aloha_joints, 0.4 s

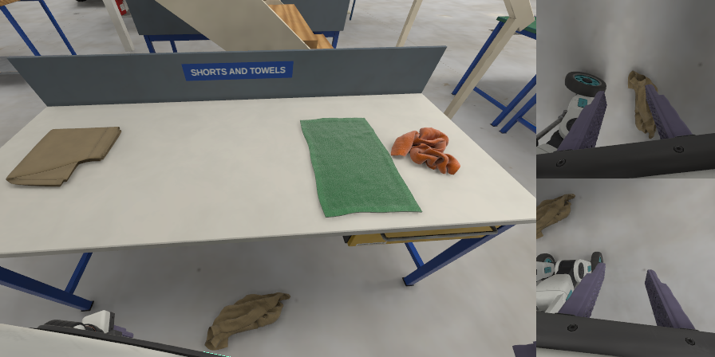R joints 62 115 -79 140 -94 72 38, 218 -418 928, 1 0 -100, -18 -98 0, 60. L joints -46 23 13 110 -153 68 116, 124 392 622, -1 1 -100, 87 49 -1, 59. Torso joints 400. Base. Head 9 49. Camera 147 12 1366, 65 10 -75, 15 -99 0
[-0.805, 0.396, 0.221, 1.921, -2.677, 1.185, 2.020, 0.46, 1.082, 1.999, -1.372, 2.445, -1.637, 1.254, 0.656, 0.47, 0.400, 0.000, 0.000, 0.000, 0.152, 0.851]

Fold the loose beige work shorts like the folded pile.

[-0.806, 0.396, 0.221, 1.922, -2.677, 1.184, 2.020, 0.46, 1.082, 1.999, -1.372, 2.445, -1.637, 1.255, 0.657, 0.47, 0.400, 0.000, 0.000, -0.032, 0.151, 0.851]
